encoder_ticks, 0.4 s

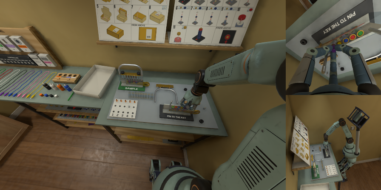R joints 5 12 119 1 40 -34, 392 -36 118, 1 -1 -100, 88 48 0, 6, tips 0 -10 146, 11 6 145, -9 5 146. Torso joints 274. Base. Camera 47 217 665, 60 6 -80, 10 -100 0
2104,2187,3405,2055,2506,1658,6,0,-10,146,11,6,145,-9,5,146,274,0,0,2048

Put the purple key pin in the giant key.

2104,2192,3408,2055,2498,1658,0,0,0,140,-3,-1,137,4,-2,138,274,0,0,2048
